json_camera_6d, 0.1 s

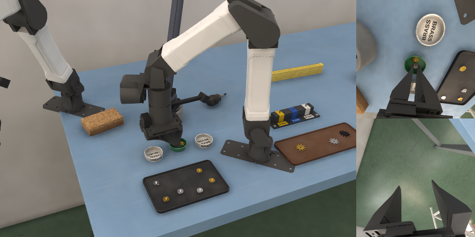R -460 50 908, 0 84 54, 95 17 -27, 75. L -4 65 1061, 1 81 59, 38 54 -75, 10. Camera 694, 0 -81 -58
{"right": {"position": [-0.460, 0.050, 0.908], "rotation": [0.319, -0.506, 0.801, 0.948, 0.174, -0.267], "gripper": 0.075}, "left": {"position": [-0.004, 0.065, 1.061], "rotation": [0.925, -0.233, 0.299, 0.379, 0.544, -0.748], "gripper": 0.010}}

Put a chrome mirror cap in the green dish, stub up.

{"right": {"position": [-0.460, 0.050, 0.908], "rotation": [0.318, -0.506, 0.801, 0.948, 0.174, -0.267], "gripper": 0.075}, "left": {"position": [-0.010, 0.046, 1.049], "rotation": [0.920, -0.227, 0.320, 0.392, 0.548, -0.739], "gripper": 0.010}}
